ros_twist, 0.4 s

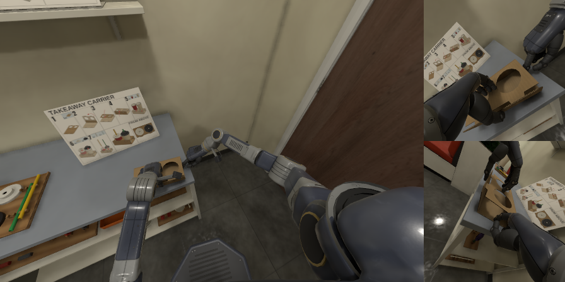R 526 -20 -1, 1 16 -99, 6 99 16, 0, tips 33 78 95, 29 110 121, 6 40 64, -10 37 59, -22 37 55. L 455 135 67, 12 2 -99, -99 -9 -13, 57, tips 15 -12 124, 21 -82 125, 4 -85 125, -12 -80 122, -28 -82 109. Base. Camera 107 -19 657, 64 -16 -75, -24 -97 0

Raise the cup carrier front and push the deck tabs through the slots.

right_twist: {linear: {x: 0.000, y: 0.000, z: 0.000}, angular: {x: 0.00, y: 0.00, z: 0.00}}
right_gripper: {position: 0.000}
right_thumb: {thumb_x: 0.000, thumb_y: 0.000, thumb_z: 0.000}
right_index: {index_x: 0.000, index_y: 0.000, index_z: 0.000}
right_middle: {middle_x: 0.000, middle_y: 0.000, middle_z: 0.000}
right_ring: {ring_x: 0.000, ring_y: 0.000, ring_z: 0.000}
right_little: {little_x: 0.000, little_y: 0.000, little_z: 0.000}
left_twist: {linear: {x: 0.003, y: -0.001, z: 0.001}, angular: {x: 0.01, y: 0.01, z: 0.00}}
left_gripper: {position: 0.055}
left_thumb: {thumb_x: -0.001, thumb_y: 0.009, thumb_z: 0.001}
left_index: {index_x: 0.000, index_y: -0.007, index_z: 0.000}
left_middle: {middle_x: 0.000, middle_y: -0.004, middle_z: 0.000}
left_ring: {ring_x: 0.000, ring_y: 0.000, ring_z: 0.000}
left_little: {little_x: 0.000, little_y: 0.000, little_z: 0.000}
cmd_vel: {linear: {x: 0.000, y: 0.000}, angular: {z: 0.000}}
